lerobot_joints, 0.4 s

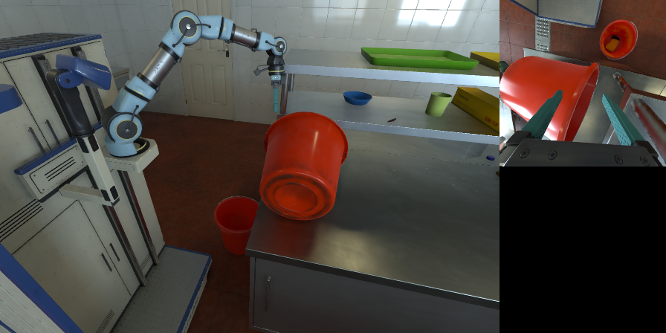R joints 38 40 -21 70 1 74 29, 495 -639 1178, -17 -9 -98, 98 10 -18, 78. Torso joints 783. Camera -553 -766 1570, 81 19 -56, 23 -97 1
{"j1.pos": 38.4, "j2.pos": 40.4, "j3.pos": -20.6, "j4.pos": 70.0, "j5.pos": 0.9, "j6.pos": 73.6, "j7.pos": 28.7, "grip.pos": 98, "t1.pos": 783.5}

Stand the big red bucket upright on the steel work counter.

{"j1.pos": 43.6, "j2.pos": 46.5, "j3.pos": -24.6, "j4.pos": 55.7, "j5.pos": -0.4, "j6.pos": 79.5, "j7.pos": 31.6, "grip.pos": 98, "t1.pos": 783.5}
